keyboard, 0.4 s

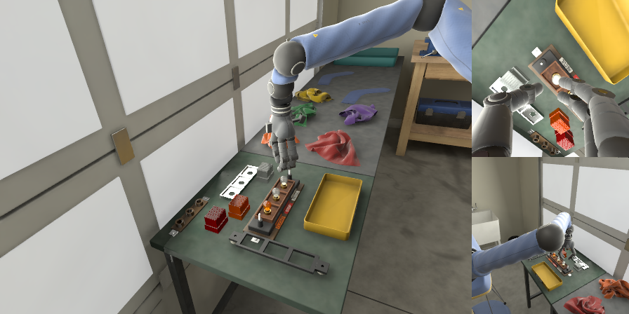R 109 536 849, 0 100 0, 29 0 -96, 27, tips 0 -25 176, 15 24 177, -15 25 177. Base. Camera 1465, -4 51 86, 100 9 0

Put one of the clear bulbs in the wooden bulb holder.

> d5 f41 s10 e4 z6
